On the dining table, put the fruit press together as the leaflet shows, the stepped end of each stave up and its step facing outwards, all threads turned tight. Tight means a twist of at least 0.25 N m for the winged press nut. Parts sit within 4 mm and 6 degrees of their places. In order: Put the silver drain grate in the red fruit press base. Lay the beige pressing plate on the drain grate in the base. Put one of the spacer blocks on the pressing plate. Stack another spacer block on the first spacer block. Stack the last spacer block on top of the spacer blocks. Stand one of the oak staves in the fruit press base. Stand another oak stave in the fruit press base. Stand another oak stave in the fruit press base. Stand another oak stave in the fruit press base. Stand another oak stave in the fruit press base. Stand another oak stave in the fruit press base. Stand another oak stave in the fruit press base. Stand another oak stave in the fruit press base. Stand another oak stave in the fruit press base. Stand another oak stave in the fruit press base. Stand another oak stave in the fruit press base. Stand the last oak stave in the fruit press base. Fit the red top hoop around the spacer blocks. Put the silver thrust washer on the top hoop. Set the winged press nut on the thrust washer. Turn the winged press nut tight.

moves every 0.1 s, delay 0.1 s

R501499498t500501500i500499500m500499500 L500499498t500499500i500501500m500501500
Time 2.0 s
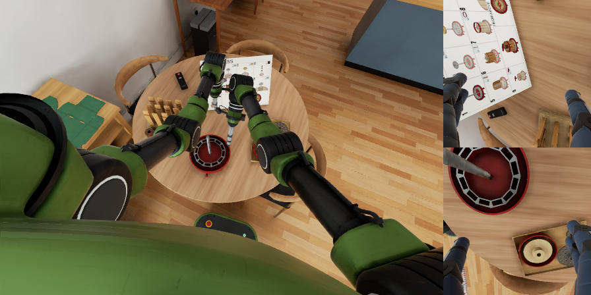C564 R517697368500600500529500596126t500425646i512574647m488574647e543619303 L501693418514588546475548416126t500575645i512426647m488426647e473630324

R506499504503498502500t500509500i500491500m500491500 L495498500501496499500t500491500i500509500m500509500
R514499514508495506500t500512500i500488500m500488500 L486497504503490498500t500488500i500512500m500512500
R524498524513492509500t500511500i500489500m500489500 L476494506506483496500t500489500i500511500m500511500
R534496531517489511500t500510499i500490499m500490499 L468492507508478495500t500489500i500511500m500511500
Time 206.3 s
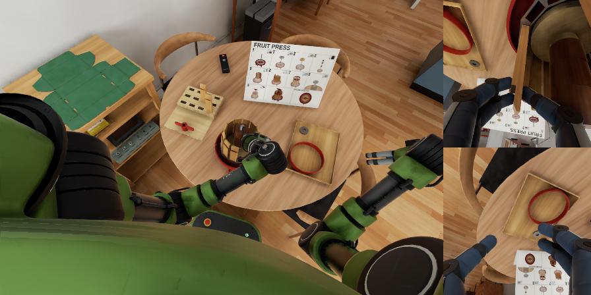C565 R638654311497595532400500491055t500464645i512536647m488535647e571652243 L536673340530576558408508537005t500511644i512487646m488491645e461653266

L499506499
L499507499
L499507500
L499507500
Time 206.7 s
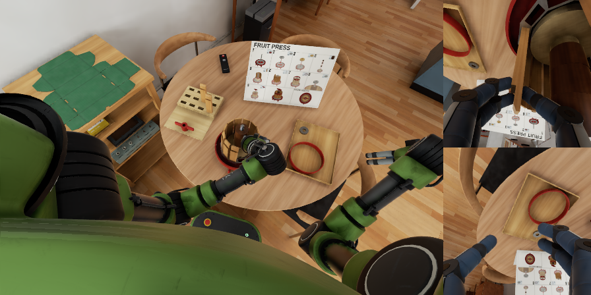C565 R638654311497595532400500491055t500464645i512536647m488535647e571652243 L536675340530576558408508538005t500511644i512487646m488491645e460653265

L499506499
L499506499
L499506499t500481491i500524488m500514494
L499506500
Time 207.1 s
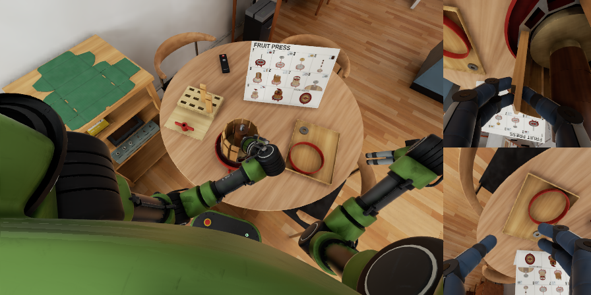C565 R638654311497595532400500491055t500464645i512536647m488535647e571652243 L536677340530576558408508537005t500511644i512487646m488491645e460653265

L499505500
hold
hold
L499499499
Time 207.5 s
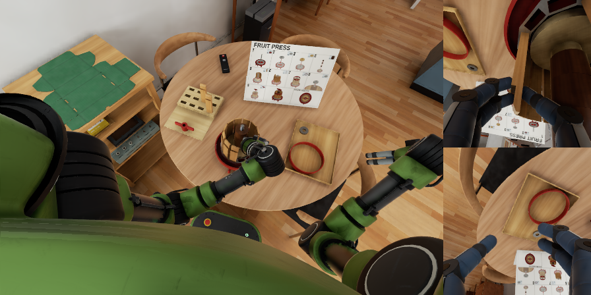C565 R638654311497595532400500491055t500464645i512536647m488535647e571652243 L537678340531575558408508538005t500511644i512487646m488491645e459653265

hold
hold
hold
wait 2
L498500499t500489495i500515493m500508496
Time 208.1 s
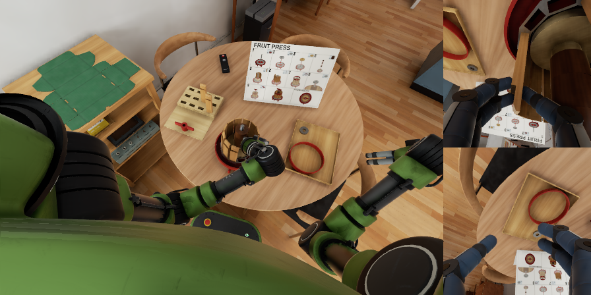C565 R638654311497595532400500491055t500464645i512536647m488535647e571652243 L536678340530576558408508538005t500511644i512487646m488491645e459653265

Lt500498499i500503499m500502499
Lt500501500i500499500m500499500
Lt500502500i500497500m500497500
L499499500t500503500i500497500m500496500
L499497499t500504500i500496500m500495500
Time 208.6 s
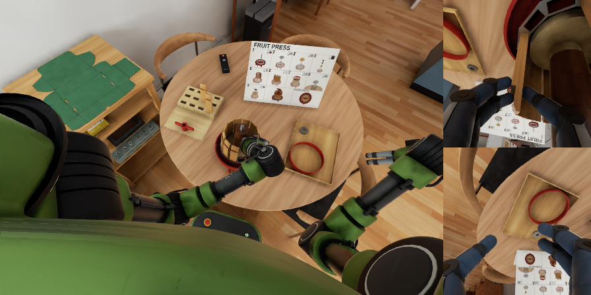C565 R638654311497595532400500491055t500464645i512536647m488535647e571652243 L536678340530576558408508538011t500514645i512484647m488488645e459653265

L498490497t500505500m500495501
L497482494i500499500m500495501
L495473490502501499500t500502501
L493467488504503499500
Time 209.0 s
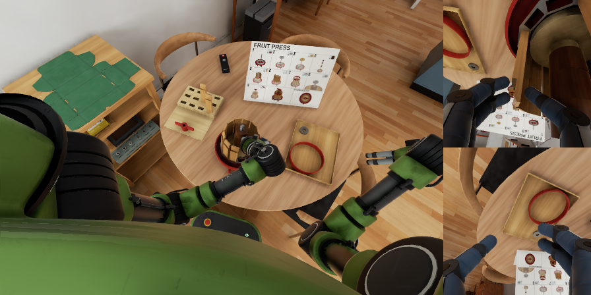C565 R638654311497595532400500491055t500464645i512536647m488535647e571652243 L536673338531575558408508538019t500519645i512482647m488483646e459654265

L492469489508506497500
L492473491513509495500
L492476493517512494500
L490476494519513494500
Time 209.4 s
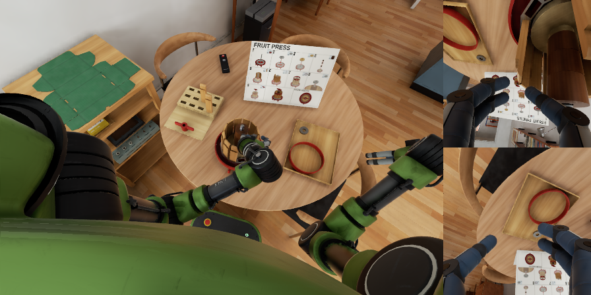C565 R638654311497595532400500491055t500464645i512536647m488535647e571652243 L534664335539566564412507547020t500519646i512482647m488482646e452654261

L489475496520514494500
L487475498521513495500
L484475502521513495500
L481475507522512497500
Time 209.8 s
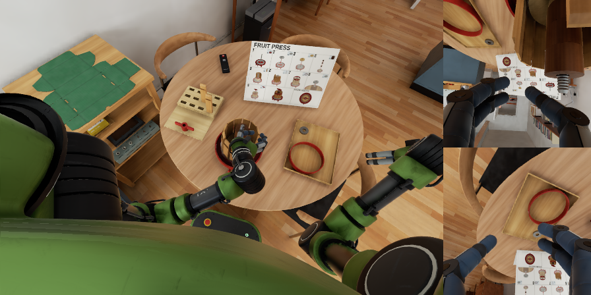C565 R638654311497595532400500491055t500464645i512536647m488535647e571652243 L531656335551551569419501559020t500519646i512482647m488482646e441654257

L476476514523511498500
L473479520523510500500
L469484527523508502500
L467489533523508505500
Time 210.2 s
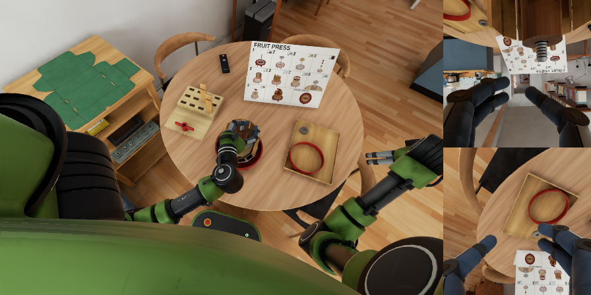C565 R638654312497595532400500491055t500464645i512536647m488535647e571652243 L522647342562529573428483568020t500519646i512482647m488482646e427650248

L465495541523508508500
L463500546521508510500
L462506552518509513500
L461511555514511515500
